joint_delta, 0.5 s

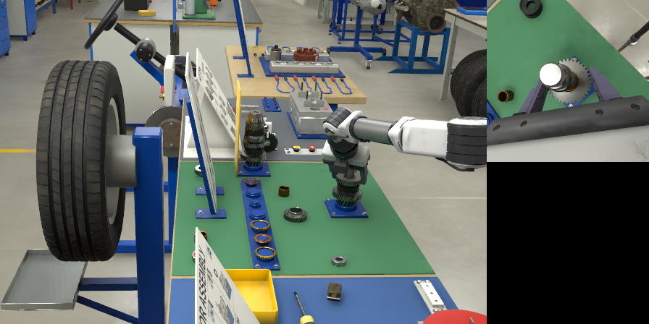R joints -48 98 100 115 54 60 66, 615 -178 100, -29 -49 -82, -86 50 0, 69. Torso joints 685. Base. Camera 1024 1284 748, -8 -92 -38, -100 7 4

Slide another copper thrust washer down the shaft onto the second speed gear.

R492499495491494513513511
